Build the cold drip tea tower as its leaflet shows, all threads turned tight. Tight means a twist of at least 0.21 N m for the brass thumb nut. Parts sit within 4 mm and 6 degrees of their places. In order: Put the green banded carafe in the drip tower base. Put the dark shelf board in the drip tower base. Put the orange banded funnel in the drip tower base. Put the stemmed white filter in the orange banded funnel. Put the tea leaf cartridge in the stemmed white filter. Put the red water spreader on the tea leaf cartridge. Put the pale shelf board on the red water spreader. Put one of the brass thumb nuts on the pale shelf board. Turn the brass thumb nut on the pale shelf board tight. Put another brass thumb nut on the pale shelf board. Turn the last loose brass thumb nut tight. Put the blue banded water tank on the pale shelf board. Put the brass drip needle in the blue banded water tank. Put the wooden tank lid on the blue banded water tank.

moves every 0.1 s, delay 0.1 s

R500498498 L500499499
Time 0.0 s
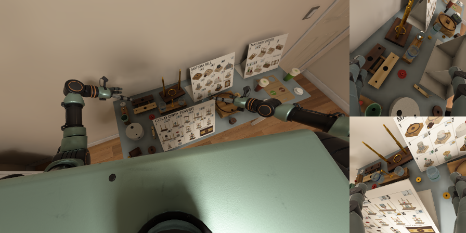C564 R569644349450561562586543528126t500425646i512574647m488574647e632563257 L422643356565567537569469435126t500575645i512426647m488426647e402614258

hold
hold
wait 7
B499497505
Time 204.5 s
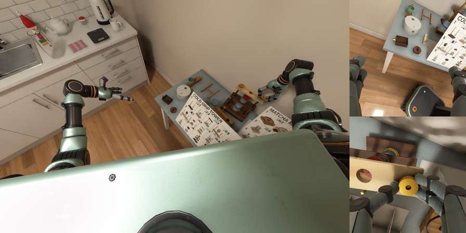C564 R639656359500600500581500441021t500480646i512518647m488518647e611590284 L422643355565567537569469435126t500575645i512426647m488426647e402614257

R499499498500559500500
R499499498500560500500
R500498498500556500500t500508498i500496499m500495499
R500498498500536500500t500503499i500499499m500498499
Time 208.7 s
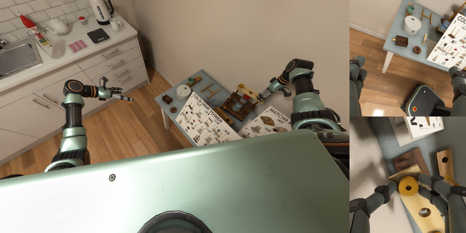C564 R640656359500600500414500449032t500475646i512524647m488524647e611590285 L422643356565567537569469435126t500575645i512426647m488426647e402614257

R499499499501465500500t500507500i500495500m500494500
R499499498500485500500t500501499i500495500m500494500
Rt500503499i500499500m500498499
Rt500507498i500497499m500496498
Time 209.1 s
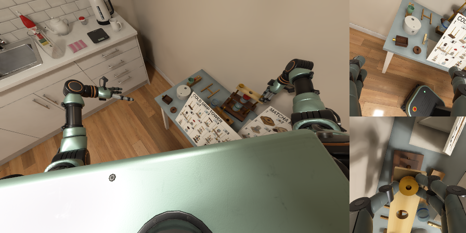C564 R640656359500600500452500412023t500478646i512519647m488518648e611590285 L422643356565567537569469435126t500575645i512426647m488426647e402614257

R500499499500504500500t500511496i500496498m500495497
R500498498500524500500t500512496i500494498m500493498
R500498498500545500500m500492498
R499498498500556500500i500494498
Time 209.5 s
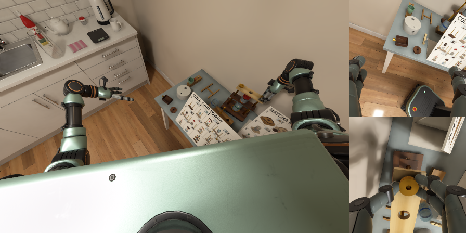C564 R640656359500600500440500420022t500480646i512519647m488518647e611590285 L422643356565567537569469435126t500575645i512426647m488426647e402614257

R499498498500559500500m500492497
R499498497500560499500
R499498497500560499500
R499498497500559500500
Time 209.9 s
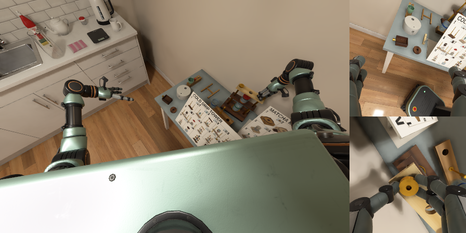C564 R640656359500600500401500488021t500480646i512519646m488518647e611590285 L422643356565567537569469435126t500575645i512426647m488426647e402614257

R499498498501560500500
R499498497500561500500
R499498497500560500500
R499498498500560500500
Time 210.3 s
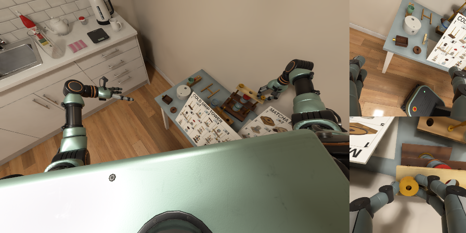C564 R640656359500600500432500573021t500481646i512519647m488519647e611590284 L422643356565567537569469435126t500575645i512426647m488426647e402614257

R499498498500560500500
R499498498500559500500
R499498498500560500500
R499498498500561500500
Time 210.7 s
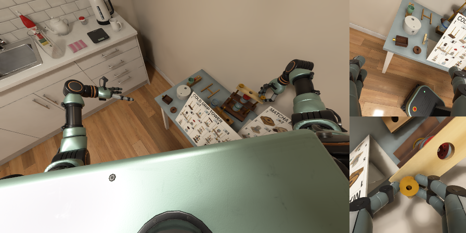C564 R640656359500600500498500600021t500481646i512519647m488519647e611590284 L422643356565567537569469435126t500575645i512426647m488426647e402614257

R499498498500559499500
R499498498500560499500
R499498498500560500500
R499498498501559500500
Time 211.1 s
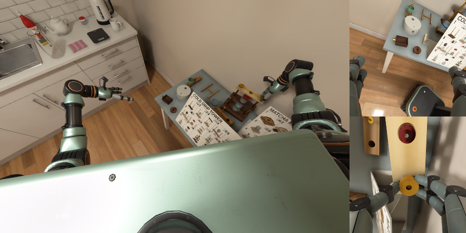C564 R639656358500600500574500567021t500481646i512519647m488518647e611590284 L422643356565567537569469435126t500575645i512426647m488426647e402614257

R499498498500560500500
R499498498500559500500
R499498499500559500500
R500498499500559500500
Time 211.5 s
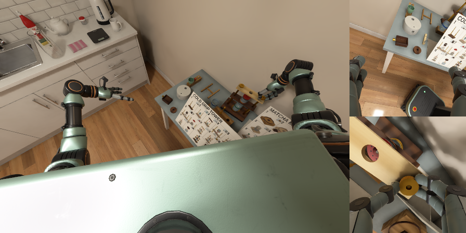C564 R639656359500600500598500480021t500481646i512519647m488518646e611590284 L422643355565567537569469435126t500575645i512426647m488426647e402614257

R500498498500559500500
R500498498500560500500
R500498498500559500500
R500498498500559500500
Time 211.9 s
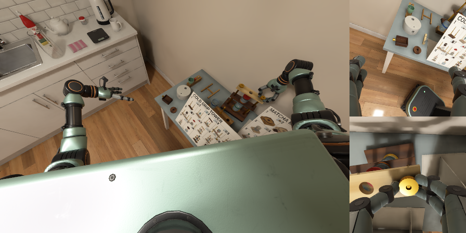C564 R639656359500600500559500419021t500480646i512519646m488518646e611590284 L422643355565567537569469435126t500575645i512426647m488426647e402614257

R500498498500555500500t500507497i500495498m500494498
R499498498500536500500t500503499i500498499m500498499
Rt500499500i500501500m500501500
R499498498t500498500i500503500m500502500
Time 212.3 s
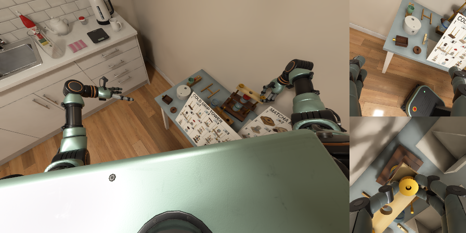C564 R639656359500600500491500400022t500480646i512519646m488518646e611590284 L422643355565567537569469435126t500575645i512426647m488426647e402614257

Rt500497500i500504500m500504500
Rt500497500i500505500m500505500
Rt500496499m500505500
hold
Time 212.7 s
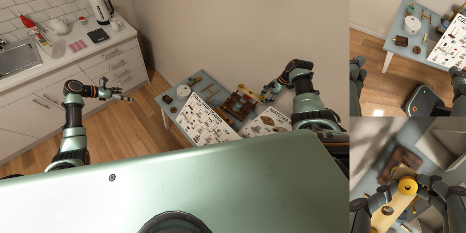C564 R639656359500600500489500401029t500476646i512523646m488522647e611590285 L422643356565567537569469435126t500575645i512426647m488426647e402614257

Rt500499500
hold
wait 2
R499499498500477500500
R499499498500454499500
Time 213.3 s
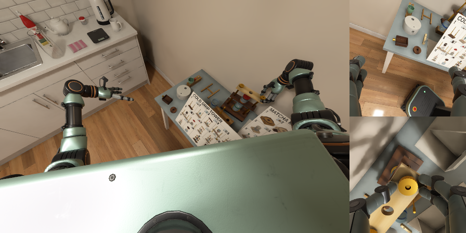C564 R639656359500600500492500400034t500474646i512525646m488525647e611590285 L422643356565567537569469435126t500575645i512426647m488426647e402614257

R499499498500442499500
R499499498500441500500
R499498498500440500500
R499498498500441500500
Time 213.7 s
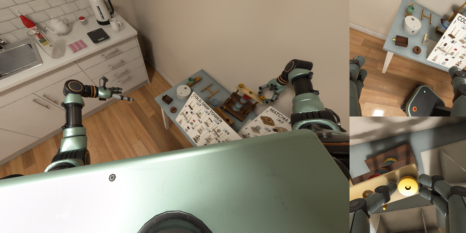C564 R639656359500600500567500426034t500474646i512525646m488525647e611590285 L422643356565567537569469435126t500575645i512426647m488426647e402614257

R500499498500442500500
R500499498500440500500
R500499498500441500500
R500498498500440500500
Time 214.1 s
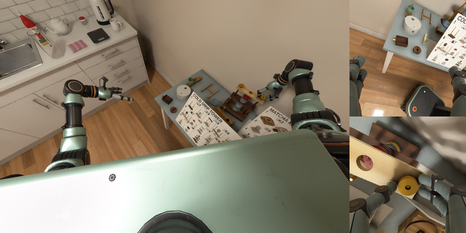C564 R639656359500600500599500489034t500474646i512525646m488525647e611590285 L422643356565567537569469435126t500575645i512426647m488426647e402614257

R500498498500440500500
R500499498500440500500
R500499498500441500500
R500499498500440500500
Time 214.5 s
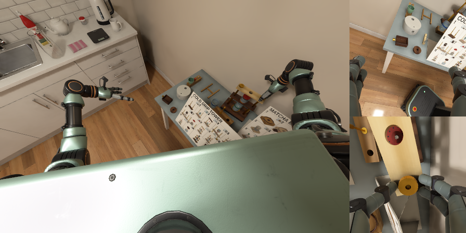C564 R640656359500600500575500566034t500474646i512525646m488525647e611590284 L422643356565567537569469435126t500575645i512426647m488426647e402614257

R500498499500440500500
R500498499500440500500
R499499499500441500500
R499499499500440500500
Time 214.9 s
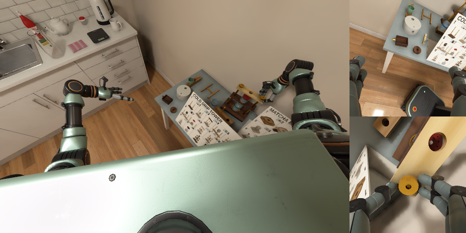C564 R640656359500600500500500600034t500474646i512525646m488525647e611590285 L422643356565567537569469435126t500575645i512426647m488426647e402614257

R499499499500442500500
R499498499500440500500
R499498499500441500500
R499498499500440500500
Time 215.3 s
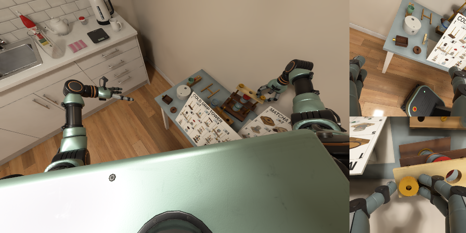C564 R640656359500600500426500567034t500474646i512525646m488525646e611590285 L422643356565567537569469435126t500575645i512426647m488426647e402614257

R499499499500441500500
R499499499500440500500
R499498499500440500500
R499498499500440500500t500505499i500496500m500496500
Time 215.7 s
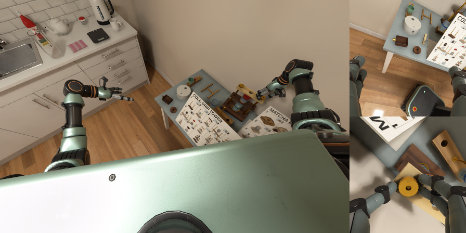C564 R640656359500600500401500490034t500474646i512525646m488525646e611590285 L422643356565567537569469435126t500575645i512426647m488426647e402614257

R499499499500441500500t500506499m500495500
R498499499500445500500t500506500i500496500
R498499499500464500500t500504500i500496500m500495500
R498498498500485500500t500499500i500496500m500495500
